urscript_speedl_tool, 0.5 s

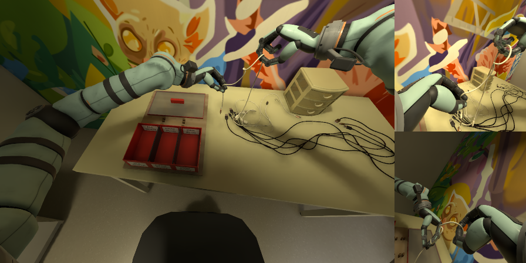R 158 189 345, -56 80 20, -51 -53 68, 0, tips 14 36 91, 16 42 92, 5 37 54. L 84 292 359, 77 57 -28, -38 4 -93, 0, tips 9 -36 103, 17 -43 103, 3 -47 106. Base. Head 2 44. Camera 532, -1 84 55, 100 1 0

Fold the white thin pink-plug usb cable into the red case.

speedl(in_tool([-0.001, 0.004, -0.010, -0.03, -0.08, -0.11]), a=5) # right
rq_move(255) # right
set_thumb([0.000, 0.000, 0.000]) # right
set_index([0.000, 0.000, 0.000]) # right
set_middle([0.000, 0.002, -0.002]) # right
speedl(in_tool([0.009, -0.019, 0.058, 0.00, 0.00, 0.00]), a=5) # left
rq_move(255) # left
set_thumb([0.000, 0.000, 0.000]) # left
set_index([0.000, 0.000, 0.000]) # left
set_middle([0.000, 0.000, 0.000]) # left
set_base([0.000, 0.000, 0.000])
set_head([0.00, 0.00])
